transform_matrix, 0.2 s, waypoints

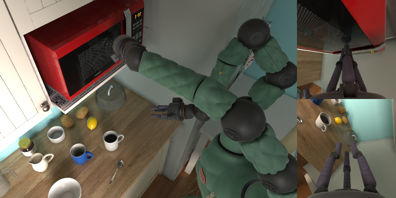R 362 -331 323, 72 -47 -51, 43 -28 86, 28. L 516 -457 642, 21 -90 -37, 3 -37 93, 2. Camera 537 302 1190, -14 -63 -77, -99 14 6
right matrix: 0.546 0.430 0.719 0.362 0.838 -0.276 -0.471 -0.331 -0.004 0.860 -0.511 0.323; gripper: 0.028
left matrix: 0.977 0.030 0.210 0.516 0.206 -0.373 -0.905 -0.457 0.051 0.928 -0.370 0.642; gripper: 0.002

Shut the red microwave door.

right matrix: 0.546 0.431 0.719 0.363 0.838 -0.277 -0.470 -0.331 -0.003 0.859 -0.512 0.322
left matrix: 0.977 0.028 0.213 0.521 0.208 -0.370 -0.906 -0.460 0.053 0.929 -0.367 0.643; gripper: 0.000
